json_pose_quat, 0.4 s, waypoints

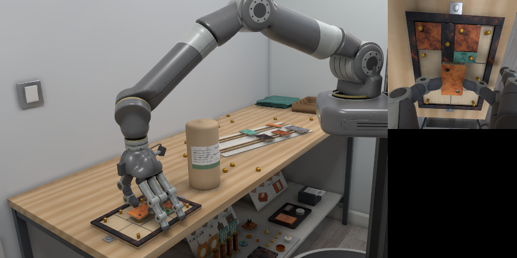R 633 375 32, 0 0 -100, -90 44 0, 42, tips 0 -33 158, 30 110 168, 0 32 161, -30 110 168. Base. Camera 268 1203 510, 24 -93 -28, -97 -23 -5
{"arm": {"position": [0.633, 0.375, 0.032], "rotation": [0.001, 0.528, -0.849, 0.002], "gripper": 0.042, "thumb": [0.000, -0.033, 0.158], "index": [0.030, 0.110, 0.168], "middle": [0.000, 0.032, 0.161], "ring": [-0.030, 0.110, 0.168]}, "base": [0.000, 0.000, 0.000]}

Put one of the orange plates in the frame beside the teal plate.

{"arm": {"position": [0.636, 0.374, 0.023], "rotation": [0.008, 0.528, -0.849, -0.006], "gripper": 0.027, "thumb": [0.000, -0.030, 0.157], "middle": [0.000, 0.027, 0.159]}}
